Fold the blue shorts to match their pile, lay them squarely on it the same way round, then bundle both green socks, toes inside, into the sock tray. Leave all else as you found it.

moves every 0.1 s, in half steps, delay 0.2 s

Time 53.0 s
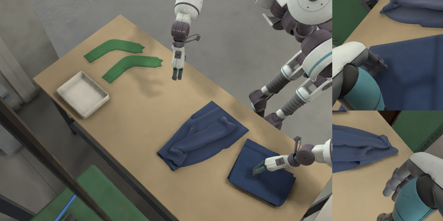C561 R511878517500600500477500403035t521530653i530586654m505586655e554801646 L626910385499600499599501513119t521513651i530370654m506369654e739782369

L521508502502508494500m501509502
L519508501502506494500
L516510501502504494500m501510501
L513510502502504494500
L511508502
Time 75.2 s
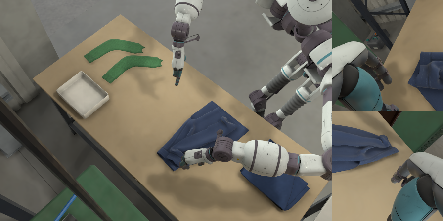C561 R511878517500600500477500403085t521486652i522630653m508554594e554801646 L526878383500600500600500503044t521476654i529406656m506417652e664819358

Lt501524496m502509463
Lt500514497
Lm500501491
hold
hold
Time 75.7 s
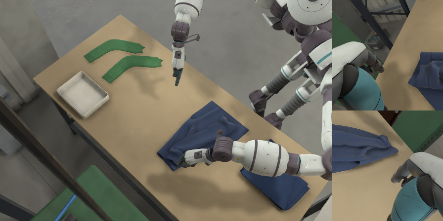C561 R511878517500600500477500403085t521486652i522630653m508554593e554801646 L526878383500600500600500503085t521513652i522371653m508445596e664819358

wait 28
R505500496t500501500i500499500 L496502502500498500500t500496501i500503501
R508502491499502497500t500502501i500498501 L494502506498496499500i500504501
R514502486498504496500 L491506511497494498500t500498501i500502501
R518502483496504495500t500504501i500498500 L488508514495492497500t500497501i499503501
R524504478494504494500t500503501 L483512518495490497500i500503501
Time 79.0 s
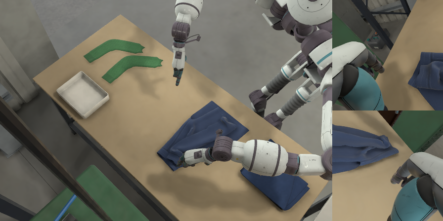C561 R512878516500600500476500403082t521488652i522626654m508554593e554801646 L525878383500600500600500505081t521511652i522373653m508446593e664820358

R529506474496506492500t500504501i499496501 L481512521493488496500t500497501i500505501
R535506468494510491500i500496501m500500499 L480514523493486496500t500495500i500505500
R538506465494510491500t500508502i500491502m500500498e490496486 L476516525492484494500i500505500
R542508463492510490500t500502500i500497500m500500499 L476516525492484494500i500504500
R540510462492510490500t500504499i500497499 L475516527490484493500t500496500i500505500e450498517
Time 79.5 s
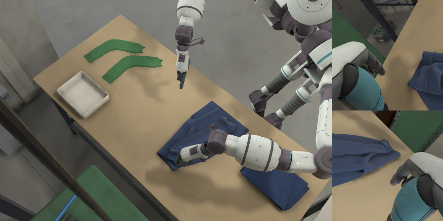C561 R519879509506600496471498404075t522492654i521623655m508554593e552802644 L522881387504600495599497514074t521507654i521379655m508446593e656821360

R540512464493510488500t500505499i500499499m500500501 L476516525490482493500t500495500i500504500
R540510464493510488500t500502499i500496499 L476516525490482493500t500494500i500505500
R540514464492510490500t500504500i500495500 L479520524492484494500t500492500i500504500
R539514463492510490500t500504500i500494500 L478516522491484496500t500491500i500505500
R539514463492510490500t500505500i500493500 L480516520491484496500t500490500i500507500
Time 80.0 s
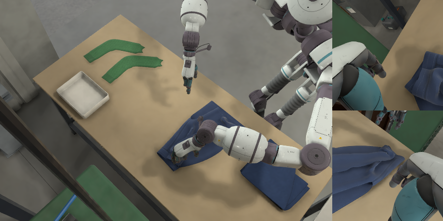C561 R529882500515598489462495408064t522500653i522616654m508554593e549803640 L516885393511599489595493529063t521499653i522387655m508446593e643821365

R540514464492510490500t500505500i500494500 L480516520490482493500t500490500i500505500
R540514464492510490500t500504500i500494500e488516482 L478518522490484493500t500492500i500507500
R539516466492510490500t500505500i500494500 L478518522488486492500t500497500i500505500e447500530
R537516467492510490500t500508500i500494500 L481518518487486494500t500498500i500504500e448498531
R539516466492508490500t500510500i500494500 L481516518486488493500t500498500i500505500
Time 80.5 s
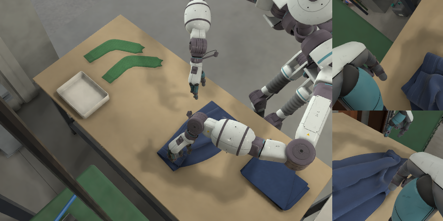C561 R539885491521596482455493411055t522505653i522607654m508554593e546808635 L511889398517597484590491543046t521486653i522394655m508446593e631823371

R539518466493508488500t500510500i500495500 L482520519484490492500t500497500i500505500
R538518465493508488500i500491500m500500498 L482520519484490492500t500496500i500505500
R538520465493510486500t500499500i500499500m501500500 L481518518486488493500t500496500i500505500
R538520465493508486500t499500500i500498500m500500501 L482518517486488493500t500496500i500505500
R537524467493508486500t500504500i500497500m500500501 L482518517484490492500t500496500i500505500
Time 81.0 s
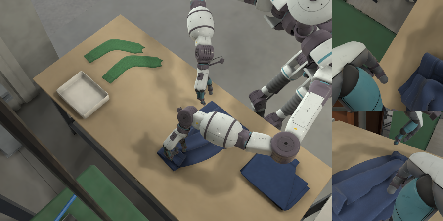C561 R550889481530592474446493416036t522518653i522596654m508554593e543815630 L506894403526593474584492554037t521482653i522403655m508446593e618824380

R537524467493508488500t500506500e494544479 L483518518483490493500t500496500i500506500
R538526468493508488500i500496500e497548476 L483518518484490494500t500496500i500506500
R538526468493508488500t500505500i500496500e500552478 L485520516486488493500t500496500i500506500
R538528468493508486500t500504500i500496500e503558478 L484518513484488492500t500496500
R535530468493508486500t500505500i500496500e504558479 L484518513484490492500t500495500i500504500
